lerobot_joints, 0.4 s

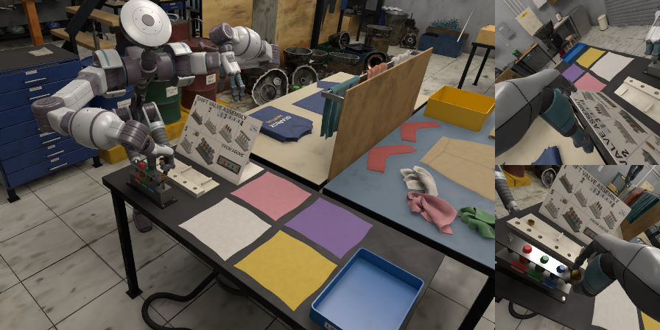R joints 125 43 -83 74 123 -86 -75, 814 -209 134, 0 0 -100, -29 96 0, 14, tips 12 34 154, 32 82 156, 9 55 88. L joints 138 57 -68 125 79 -98 64, 637 193 344, 0 0 -100, -100 0 0, 119, tips 22 14 152, 30 -130 154, 6 -130 154. Torso joints 287. Base. Camera 1962 -605 941, -69 48 -53, 54 84 5
{"right_j1.pos": 124.7, "right_j2.pos": 42.7, "right_j3.pos": -82.8, "right_j4.pos": 74.1, "right_j5.pos": 123.2, "right_j6.pos": -86.2, "right_j7.pos": -75.0, "right_grip.pos": 12, "right_thumb_x.pos": 11.9, "right_thumb_y.pos": 34.0, "right_thumb_z.pos": 153.8, "right_index_x.pos": 31.9, "right_index_y.pos": 82.1, "right_index_z.pos": 155.9, "right_middle_x.pos": 9.0, "right_middle_y.pos": 54.7, "right_middle_z.pos": 87.7, "left_j1.pos": 137.8, "left_j2.pos": 56.8, "left_j3.pos": -67.9, "left_j4.pos": 124.6, "left_j5.pos": 79.3, "left_j6.pos": -98.2, "left_j7.pos": 64.4, "left_grip.pos": 100, "left_thumb_x.pos": 21.5, "left_thumb_y.pos": 13.7, "left_thumb_z.pos": 151.9, "left_index_x.pos": 29.9, "left_index_y.pos": -129.6, "left_index_z.pos": 153.6, "left_middle_x.pos": 5.8, "left_middle_y.pos": -130.1, "left_middle_z.pos": 154.5, "t1.pos": 287.4, "forward.pos": 0.0, "left.pos": 0.0, "turn_left.pos": 0.0}

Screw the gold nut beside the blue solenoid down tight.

{"right_j1.pos": 124.7, "right_j2.pos": 42.7, "right_j3.pos": -82.8, "right_j4.pos": 74.1, "right_j5.pos": 123.1, "right_j6.pos": -86.2, "right_j7.pos": -75.0, "right_grip.pos": 0, "right_thumb_x.pos": 7.7, "right_thumb_y.pos": 50.2, "right_thumb_z.pos": 152.7, "right_index_x.pos": 37.0, "right_index_y.pos": 66.6, "right_index_z.pos": 153.7, "right_middle_x.pos": 9.0, "right_middle_y.pos": 54.6, "right_middle_z.pos": 87.8, "left_j1.pos": 137.8, "left_j2.pos": 56.8, "left_j3.pos": -67.9, "left_j4.pos": 124.6, "left_j5.pos": 79.3, "left_j6.pos": -98.2, "left_j7.pos": 64.4, "left_grip.pos": 100, "left_thumb_x.pos": 21.5, "left_thumb_y.pos": 13.7, "left_thumb_z.pos": 151.9, "left_index_x.pos": 29.9, "left_index_y.pos": -129.6, "left_index_z.pos": 153.6, "left_middle_x.pos": 5.8, "left_middle_y.pos": -130.1, "left_middle_z.pos": 154.5, "t1.pos": 287.4, "forward.pos": 0.0, "left.pos": 0.0, "turn_left.pos": 0.0}
